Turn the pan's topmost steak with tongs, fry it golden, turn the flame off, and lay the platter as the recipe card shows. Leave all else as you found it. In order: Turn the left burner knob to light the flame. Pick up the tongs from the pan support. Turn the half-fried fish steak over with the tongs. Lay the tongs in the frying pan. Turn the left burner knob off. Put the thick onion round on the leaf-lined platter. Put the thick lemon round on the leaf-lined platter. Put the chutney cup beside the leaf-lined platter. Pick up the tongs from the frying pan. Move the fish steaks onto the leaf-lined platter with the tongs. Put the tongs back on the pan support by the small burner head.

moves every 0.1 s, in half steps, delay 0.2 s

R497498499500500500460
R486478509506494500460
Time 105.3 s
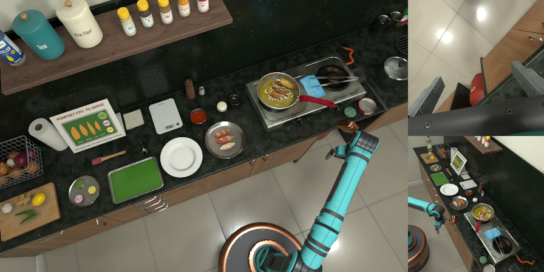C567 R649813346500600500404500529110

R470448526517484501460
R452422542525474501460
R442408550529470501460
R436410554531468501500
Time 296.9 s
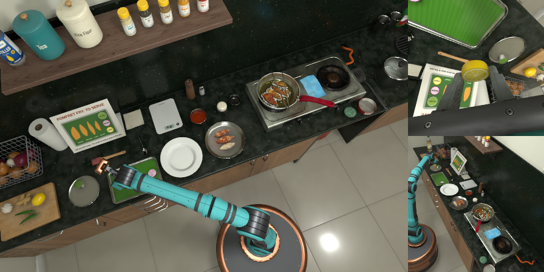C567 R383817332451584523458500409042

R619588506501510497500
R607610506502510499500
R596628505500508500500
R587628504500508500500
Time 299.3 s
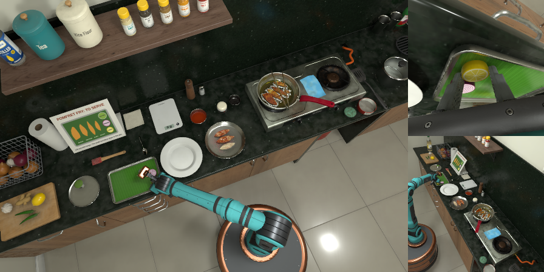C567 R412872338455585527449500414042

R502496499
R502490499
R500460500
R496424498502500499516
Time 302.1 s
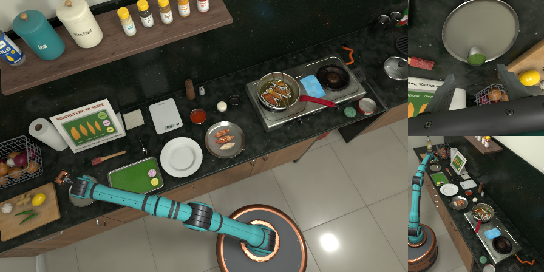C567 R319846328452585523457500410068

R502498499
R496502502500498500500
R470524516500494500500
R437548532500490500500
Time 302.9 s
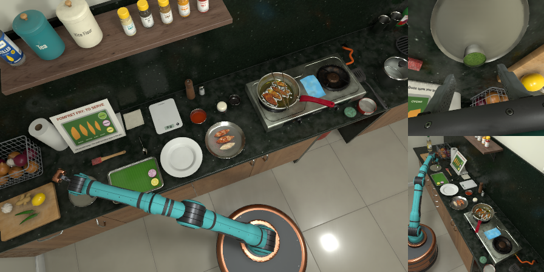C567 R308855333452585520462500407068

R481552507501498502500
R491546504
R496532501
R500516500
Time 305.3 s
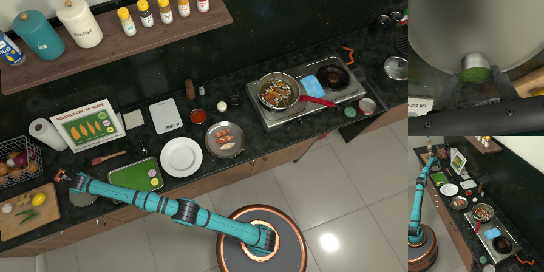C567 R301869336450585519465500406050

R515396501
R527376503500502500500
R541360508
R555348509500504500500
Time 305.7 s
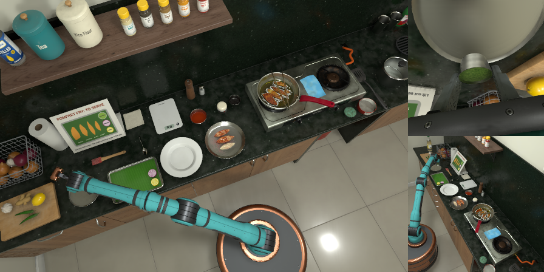C567 R302859336450585519465500406050

R569344512500504500500
R579352515500506500500
R593374519500508500500
R606398522500508500500
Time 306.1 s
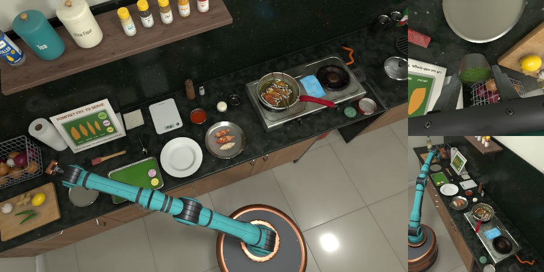C567 R311834338451585519463500407050

R627424525502510499500
R643446528502510499500
R657468533500512500500
R667484537500512500500
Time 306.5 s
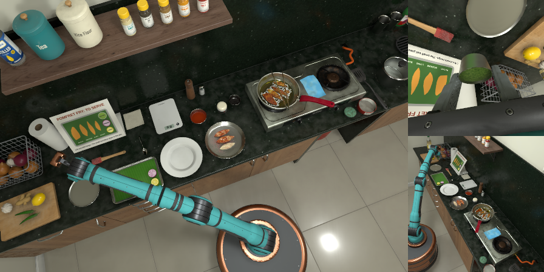C567 R329818342452585522459500409050

R671492537500514500500
R676496537502514499500
R673498535500514500500
R671506535500512500500
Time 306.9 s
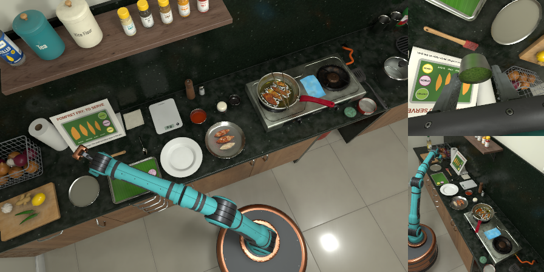C567 R356816348453585525452500412050

R661522533500512500500
R648544532502512499500
R633574527501510497500
R619600525501510497500
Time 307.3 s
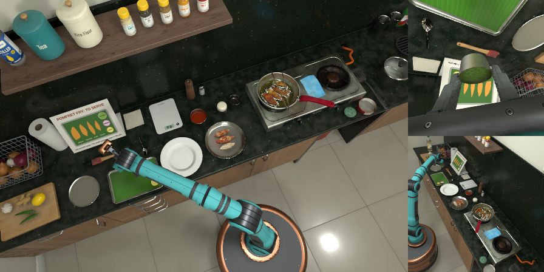C567 R383818355455584529446500416050

R608622524499508498500
R597626521500508500500
R568592513
R538548505
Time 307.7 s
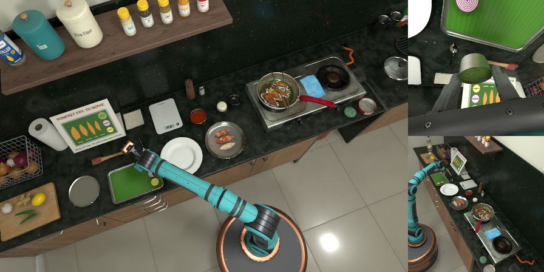C567 R402835359457585531442500419050

hold
R504500499
hold
hold
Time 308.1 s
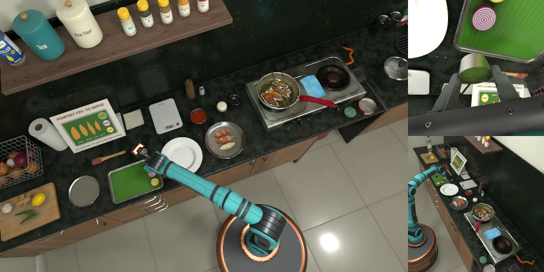C567 R409844360457584532440500420050

R489540508
R476580518499500498500
R469612525
R471608524
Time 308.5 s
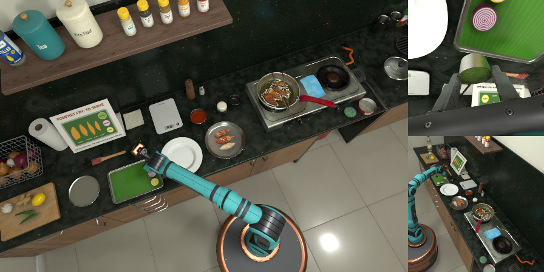C567 R408847361457585532440500420050

R484588515
R492564506
R498538501
hold
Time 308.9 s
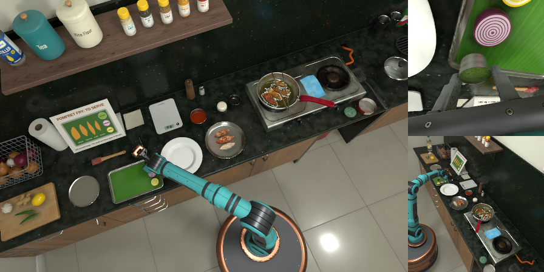C567 R403865365458585531440500420050

hold
hold
R502496499500500500510
hold
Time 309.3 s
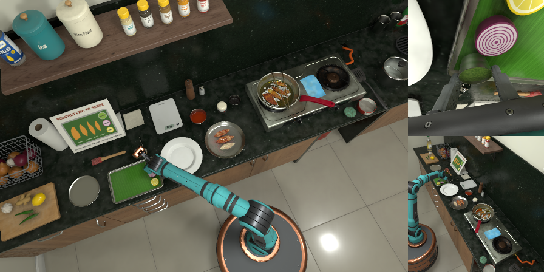C567 R403869365458585531440500420050

hold
hold
R503492498
R503462498
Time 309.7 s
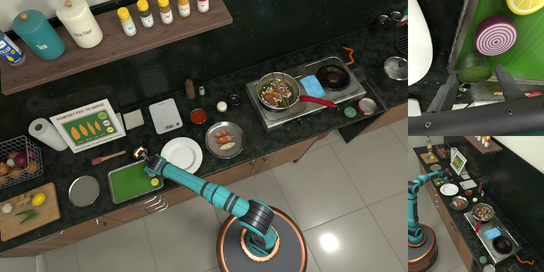C567 R403869365458585531440500420060

R507424500501500502497
R520386503501502502500
R538366507501504502497
R554352512500506500500
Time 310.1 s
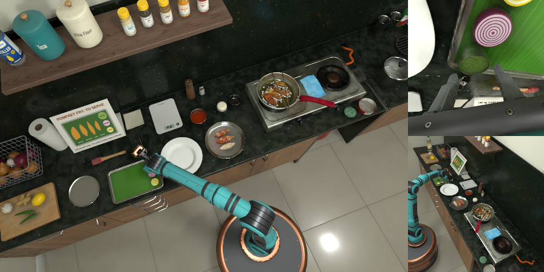C567 R403862365458585532440500420057

R568348516501508502497
R583356522501508502500
R599374526503510500500
R617400534503512500500
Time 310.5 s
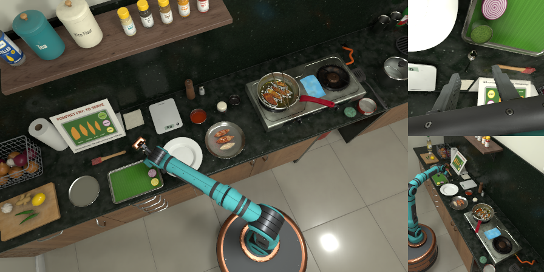C567 R412838368458585533438500422051

R634426540503516500500
R650450545503518500500
R663466550504518502500
R670478551504520502500
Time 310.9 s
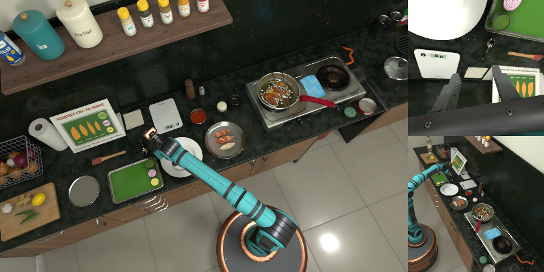C567 R431822373460584537432500427051

R672482554504520501500
R674484555504520501500
R674484554504520501500
R675482554504520501500
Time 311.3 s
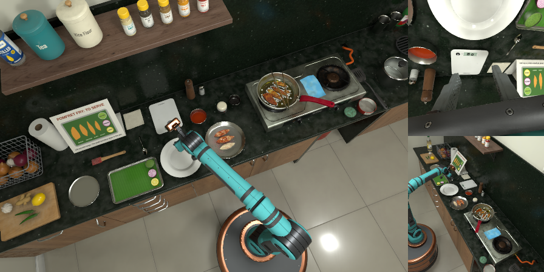C567 R458819382463583543425501434051

R675484554503522500500
R674484555503522500500
R674484556504522501500
R674484553504520501500
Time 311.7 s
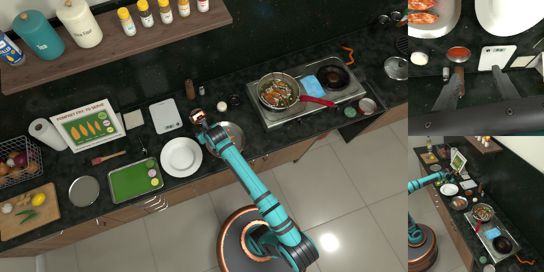C567 R487816391467582548418500443051

R674484555504520500500
R675484554504520500500
R673484555504522500500
R674484555504522500500
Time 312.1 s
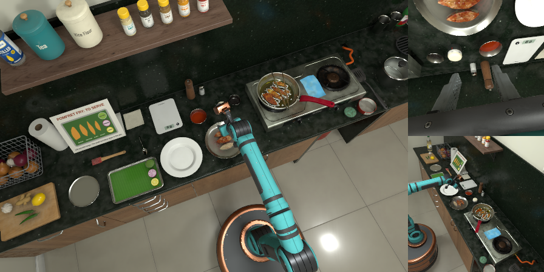C567 R515813400472580553412500453051

R674484553503522499500
R675484554503520499500
R674484554503520499500
R674484555504520500500
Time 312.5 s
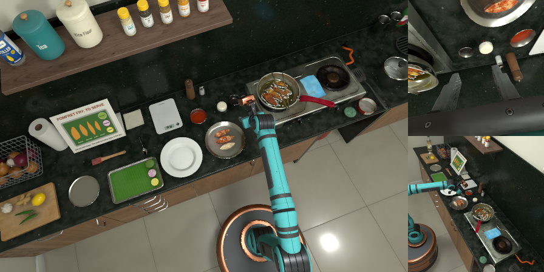C567 R544811409477579557407500463051

R674486555504522501500
R671500555504520501500
R669514557504520499500
R663538556504520499500
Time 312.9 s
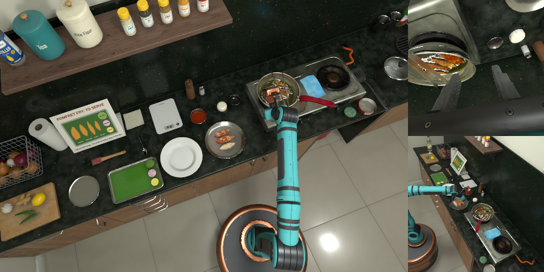C567 R572808418483578560404499474051

R651554556504520499500
R609546538
R559528520
hold
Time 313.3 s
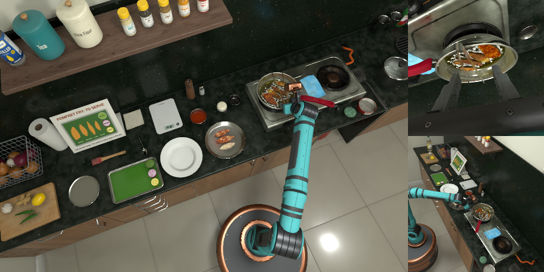C567 R598814428489577563401499484051

hold
hold
R498498500
hold
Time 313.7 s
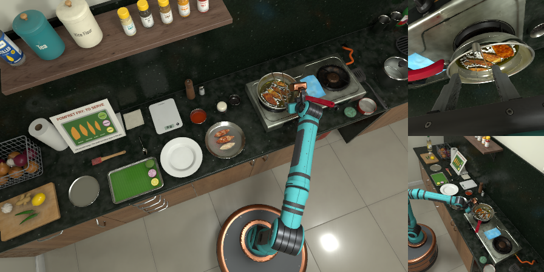C567 R603817429491576564401500486051

hold
R496498497
R494498497
hold
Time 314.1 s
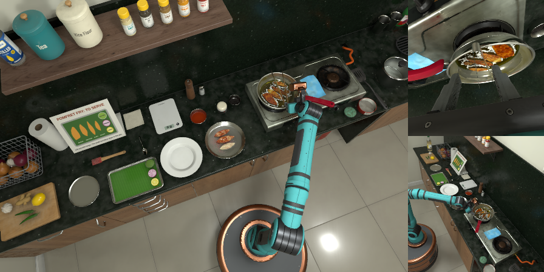C567 R603817430491576564401500486051

hold
hold
R497500504502500500500
R491510533510500501500
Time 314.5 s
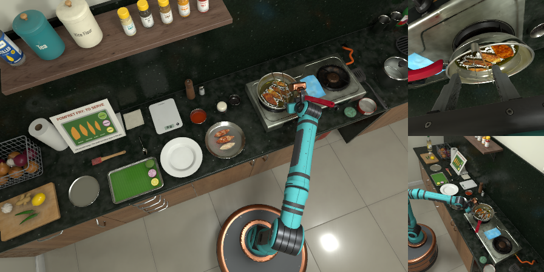C567 R603817430491576564401500486051

R485524565518500503500
R479534592524500503500
R478538598526500504500
R479536588524500503500
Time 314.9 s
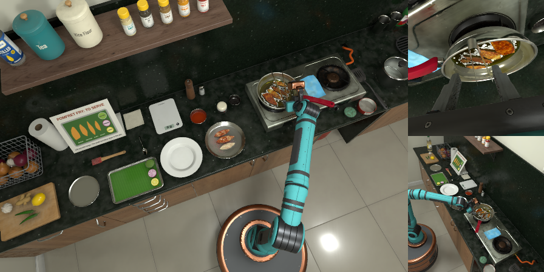C567 R601819436490572568401500486051

R484536572520500503500
R489536551514500502500
R493534533
R496524516
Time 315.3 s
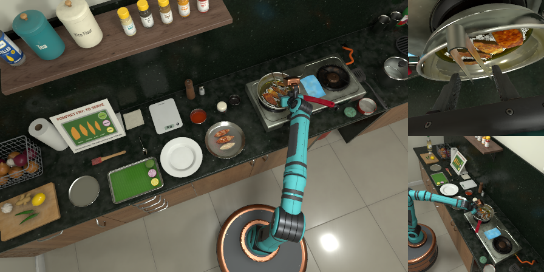C567 R598826451489563577401500486051

hold
hold
hold
R498498498500500500470
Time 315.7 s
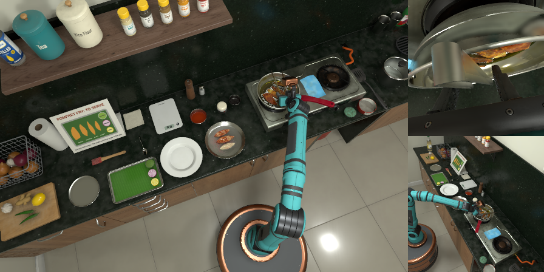C567 R598830454489562578401500486051

hold
hold
R498496498
hold
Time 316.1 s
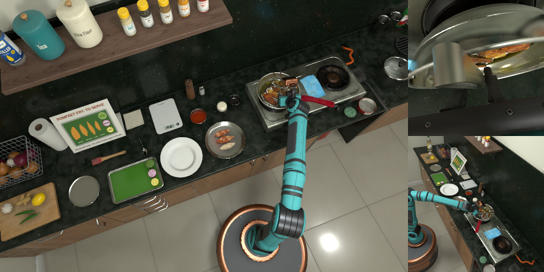C567 R597830454489562578401500486022

hold
hold
hold
R501496496
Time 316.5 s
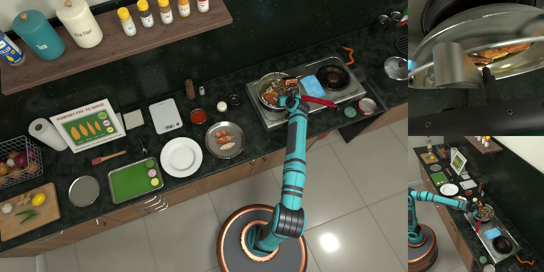C567 R597830454489562578401500486022

hold
hold
R499472496
R498446498
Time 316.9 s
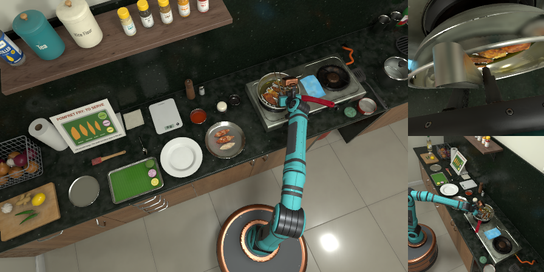C567 R598830454489562578401500486022

R499424496
R499418494
R500408486
R501400476500500498500
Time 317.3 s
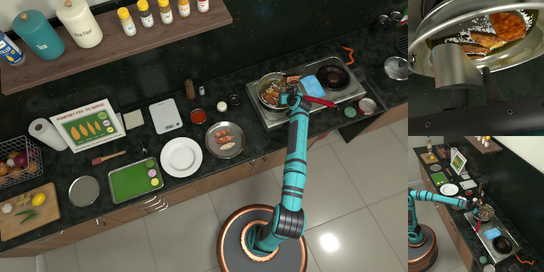C567 R598822454489562578401500486022

R502406458492494497500
R502422446483488493500
R502442436473482490500
R502456431466478486500
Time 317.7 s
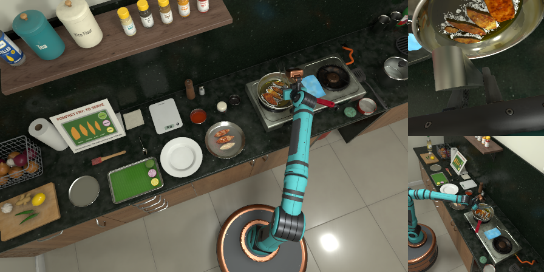C567 R598807450488564576401500484022

R502464429462474486500
R503468427460474487500
R503468428460474487500
R502468427461474485500
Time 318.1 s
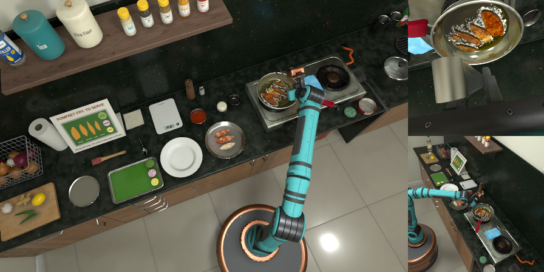C567 R599800439485578561404503472022

R503468427460474486500
R504474431462476487509
R504488443467480490500
R502504459477484493500
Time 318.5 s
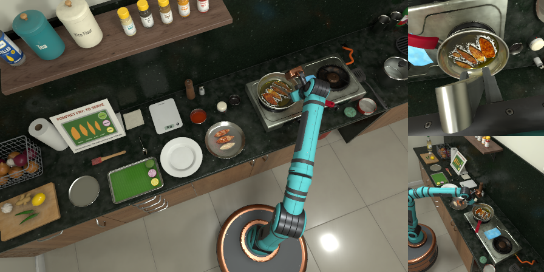C567 R599795427484590540410503457022

R500524475487490495497
R499536486
R497530494
hold
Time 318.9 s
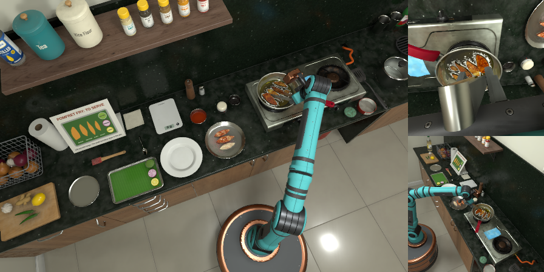C567 R600797421485595527414501450029

hold
hold
R499498497500500500503
hold
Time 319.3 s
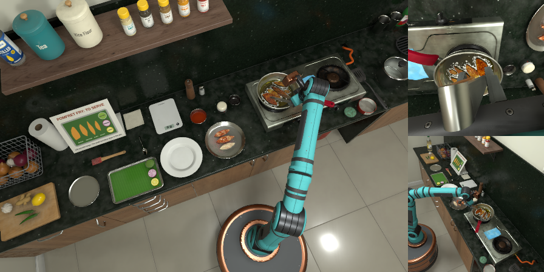C567 R600800420485595526414501449029

hold
R498496496500500500497
hold
hold
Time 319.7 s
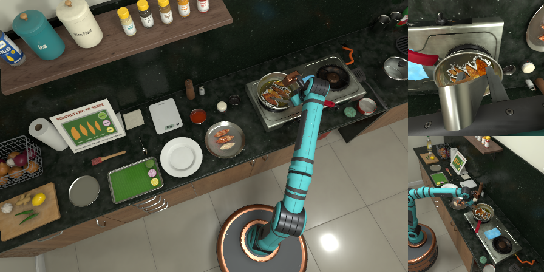C567 R600800420485595526414501449032

hold
R496526495
R495554492499500502500
R495566492
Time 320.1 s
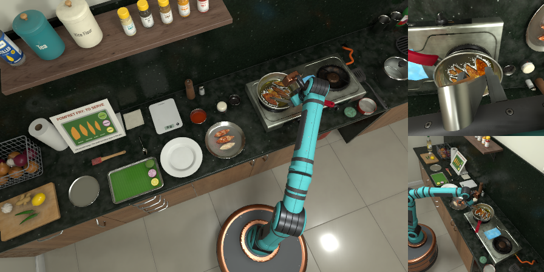C567 R600800420485595526414501449030

R497556494
R498540496
R497530498
R493522505
